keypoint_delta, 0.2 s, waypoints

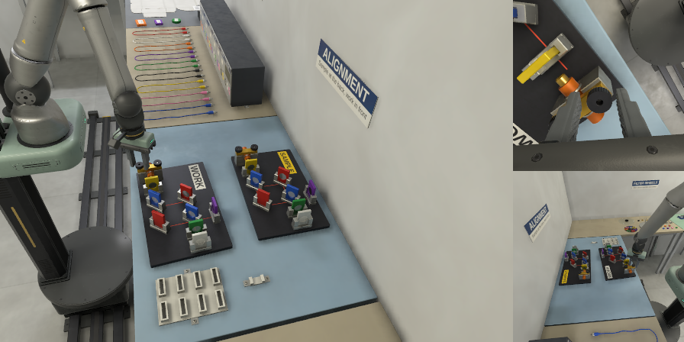R -321 781 865, 0 100 0, -97 0 25, 36. Base. Camera 869, 4 67 74, 100 -7 0

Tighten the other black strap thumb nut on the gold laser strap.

R500500500501500525499500475
